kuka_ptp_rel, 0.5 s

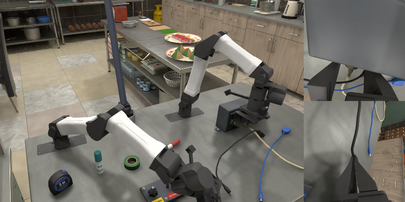R joints 33 68 44 21 50 74, 515 167 39, 12 84 -52, 32 46 83, 3. L joints -30 11 105 64 88 -21, 292 447 64, 1 -4 -100, -16 99 -4, 52. Camera 942 -262 679, -79 34 -50, 39 92 0

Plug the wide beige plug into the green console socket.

R: GRIP(0.0)
L: PTP_REL {A1 0.30, A2 -0.03, A3 0.21, A4 0.09, A5 1.23, A6 1.43}
L: GRIP(42.5)
